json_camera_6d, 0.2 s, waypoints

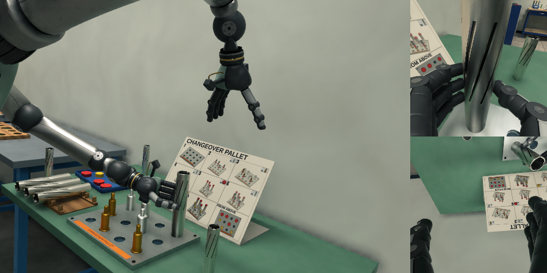R 83 -48 881, 11 90 43, -75 -21 63, 126, tips 0 -75 145, 23 74 147, 0 74 147, -23 74 147. L -84 209 1057, 88 38 -28, -36 14 -92, 34, tips 0 26 144, 23 -25 146, 0 -25 147, -23 -25 146. Base. Camera 524, 12 -98 -18
{"right": {"position": [0.083, -0.048, 0.881], "rotation": [-0.656, 0.393, -0.644, -0.746, -0.209, 0.632], "gripper": 0.126, "thumb": [0.000, -0.075, 0.145], "index": [0.023, 0.074, 0.147], "middle": [0.000, 0.074, 0.147], "ring": [-0.023, 0.074, 0.147]}, "left": {"position": [-0.084, 0.209, 1.057], "rotation": [0.315, -0.912, -0.263, -0.356, 0.144, -0.923], "gripper": 0.034, "thumb": [0.000, 0.026, 0.144], "index": [0.023, -0.025, 0.146], "middle": [0.000, -0.025, 0.147], "ring": [-0.023, -0.025, 0.146]}, "base": [0.000, 0.000, 0.000]}

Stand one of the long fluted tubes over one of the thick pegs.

{"right": {"position": [0.083, -0.048, 0.881], "rotation": [-0.656, 0.392, -0.644, -0.746, -0.209, 0.632], "gripper": 0.126, "thumb": [0.000, -0.075, 0.145], "index": [0.023, 0.074, 0.147], "middle": [0.000, 0.074, 0.147], "ring": [-0.023, 0.074, 0.147]}, "left": {"position": [-0.085, 0.211, 1.056], "rotation": [0.319, -0.911, -0.263, -0.356, 0.143, -0.924], "gripper": 0.019, "thumb": [0.000, -0.003, 0.132], "index": [0.023, -0.010, 0.141], "middle": [0.000, -0.007, 0.141], "ring": [-0.023, -0.008, 0.141]}, "base": [0.000, 0.000, 0.000]}
